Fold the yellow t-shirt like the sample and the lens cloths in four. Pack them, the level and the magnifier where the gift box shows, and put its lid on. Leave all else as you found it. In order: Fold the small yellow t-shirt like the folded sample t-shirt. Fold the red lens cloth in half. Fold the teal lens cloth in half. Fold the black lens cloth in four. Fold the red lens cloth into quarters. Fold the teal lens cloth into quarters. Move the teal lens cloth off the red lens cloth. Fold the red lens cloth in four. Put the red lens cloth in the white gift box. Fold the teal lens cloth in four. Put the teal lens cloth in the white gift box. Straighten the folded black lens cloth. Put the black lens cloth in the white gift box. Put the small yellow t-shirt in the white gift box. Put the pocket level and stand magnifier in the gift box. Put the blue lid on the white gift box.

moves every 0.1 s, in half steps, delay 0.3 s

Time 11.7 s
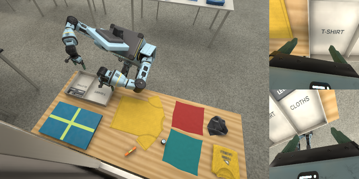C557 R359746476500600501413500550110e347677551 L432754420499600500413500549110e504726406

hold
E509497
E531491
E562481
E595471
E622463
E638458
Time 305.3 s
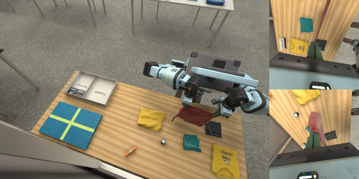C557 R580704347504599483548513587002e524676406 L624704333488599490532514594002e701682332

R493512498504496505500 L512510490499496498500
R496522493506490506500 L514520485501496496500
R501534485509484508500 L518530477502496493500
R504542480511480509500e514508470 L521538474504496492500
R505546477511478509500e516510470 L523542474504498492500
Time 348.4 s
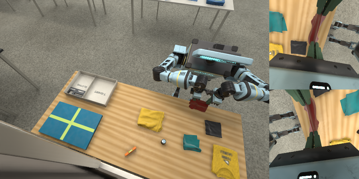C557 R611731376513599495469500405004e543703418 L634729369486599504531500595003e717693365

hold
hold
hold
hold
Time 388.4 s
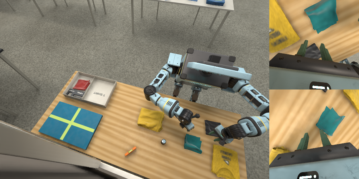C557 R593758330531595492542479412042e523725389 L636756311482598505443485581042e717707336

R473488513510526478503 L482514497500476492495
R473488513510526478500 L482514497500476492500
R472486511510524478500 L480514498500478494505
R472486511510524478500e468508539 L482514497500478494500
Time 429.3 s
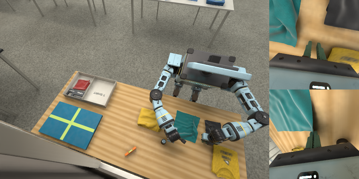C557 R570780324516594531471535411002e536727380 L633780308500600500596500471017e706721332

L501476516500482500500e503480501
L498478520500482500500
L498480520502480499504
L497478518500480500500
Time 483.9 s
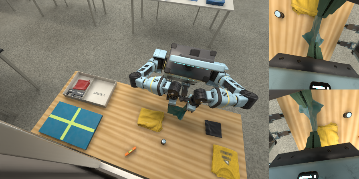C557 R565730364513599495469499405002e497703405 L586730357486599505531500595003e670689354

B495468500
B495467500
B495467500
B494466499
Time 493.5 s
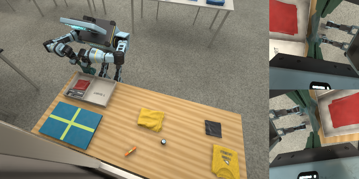C557 R359750482519598510469516406002e286716517 L380748475491598519531485594003e462698456

R480516452508500497500 L485518450509500495500
R480520454509500497500 L488520451509500497500e474516498
R483526455510500499500 L488526453509500497500
R483530457508500499500 L489530455507500496500
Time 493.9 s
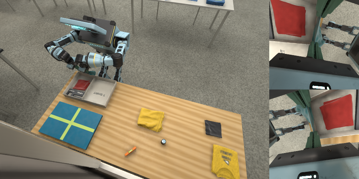C557 R355752472520597515469520407002e289718514 L376751465493597524531480593003e458703455

R482532458508500499500e522508484 L490532459507500496500
R482534460508500499500e523508486 L489534460507500496500
R484534459508500499500 L490534457507500496500
R484534459508500499500 L490536457507500496500
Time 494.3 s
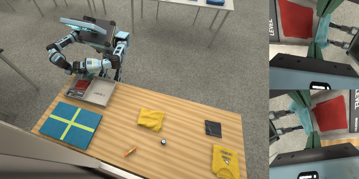C557 R352758461522595522470528409002e295722509 L373757454495595531530472591003e450709455

R484536459506500498500 L490538459508500497500
R482536460506500498500 L489536460506500498500
R483538461506500500500 L489536460505500496500
R482536460504500501500 L488538458503500497500
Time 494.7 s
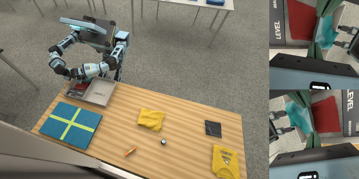C557 R349765452524593528471534411002e302725505 L370764445497593537530465589003e441715456

R485534461503500501500 L490536459501500497500
R487530468 L493530466501500497500
R489522479501500502500 L496520476
R492512488 L497510486
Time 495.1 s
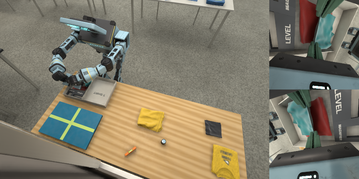C557 R346772444525591532471538412002e310727501 L367771437498591541529462588003e432720458

hold
hold
hold
R497488505498500501500 L505490503498500501500
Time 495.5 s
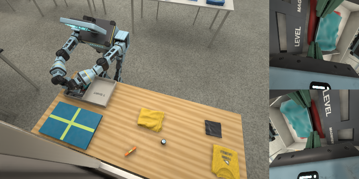C557 R345777439525591532471539412002e318727498 L365775432498591541529461587003e422724463

R499474511492500503500 L507478508492500503500
R499460517489502504500 L509460514486500503500e568460469
R499450522485502507500e441474524 L511450520484500503500e568450475
R499444523485500507500e448468526 L511446521485500505500
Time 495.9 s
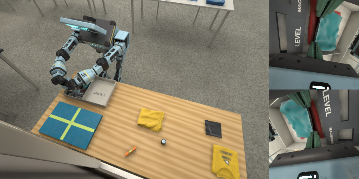C557 R345776439525591532471538412002e317727498 L366775432498591541529462588003e423723462

R502444525485500505500e456470521 L513446519485500505500
R501442521485500505500e464470518 L512444517484500503500
R500442519487500506500e471470520 L510442516486500503500
R500442519487500506500 L509442514486500503500
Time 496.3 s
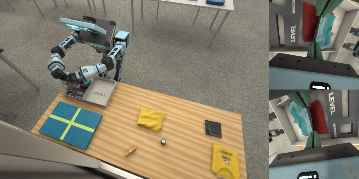C557 R346765444521596520470526408002e303721504 L367764437494596529531474592003e440711456

R499442517487500506500 L509442514486500503500
R499442517487502504500 L509442514486500503500
R501440516487502504500 L510442511486500503500
R500440513491500505500 L511440507488500502500e516458509
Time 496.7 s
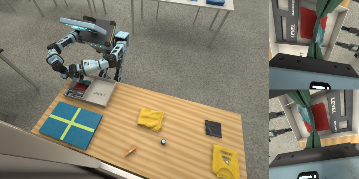C557 R347754448518598511469516406002e299716507 L368753441491598520531484594003e445705456

R502438506493500504500 L511438503492500501500e510460511
R503438503495500504500 L512438498494500500500e508464512
R503438503495500504500 L512440498494500500500
R503440501494500502500e508462506 L510440499494500500500
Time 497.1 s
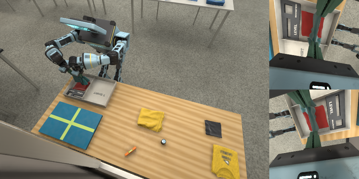C557 R348741451516599502469507405002e296710510 L370740444488599511532494595003e450697458

R501450502493500498500e501462510 L510446499493498498500
R501472502492502488500e482488516 L508460499494500494500
R500494500490502478500e467516520 L506472498494500489500
R499504498490500472500 L503480497496500487500
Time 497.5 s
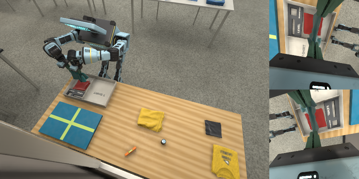C557 R350728451515599497469502405002e298703510 L371727444487599506532498595003e451690460

R499506498490500470500 L503482497495500485500
R501504497490500470500 L505482496495500485500
R503508497490500472500 L505482496496500487500
R505514496490502472500 L503488497496500487500
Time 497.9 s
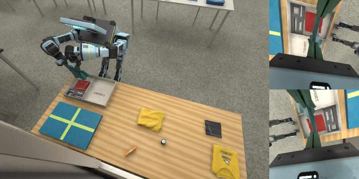C557 R351725451532594489469500405002e291706514 L372720444494600503532499595003e446685463

R507520496492502471500 L503496497496500487500
R507522496492500471500 L504498499496500487500
R509522497490500470500e474548523 L502498499494500487500
R509522497490500472500 L502498499494500487500
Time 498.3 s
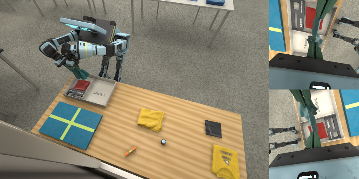C557 R353727450552584482468500405002e285716518 L372717444504600500532499595003e441683466

R508522497490500472500 L502496499496500489500
R505518496492502477500 L501496497497500491500
R503514495494502483500 L501498497497500492500
R499510498
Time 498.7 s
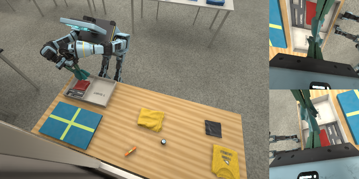C557 R356732450569569478469500405002e280726523 L372717444513599496532500595003e437682468

R498506501499500498500
hold
hold
hold
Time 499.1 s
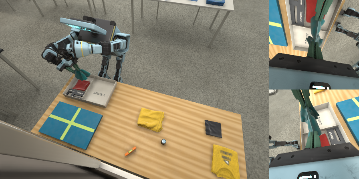C557 R357734449576560475468500405002e279731524 L372718444516599495532499595003e435682468

hold
hold
hold
hold
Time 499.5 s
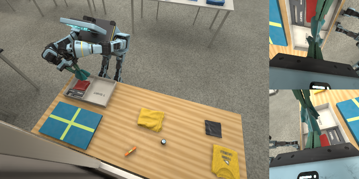C557 R357734449576560475468500405002e279731525 L372718444516599495532499595003e435682468

hold
B500501500
B500504500
B501507500
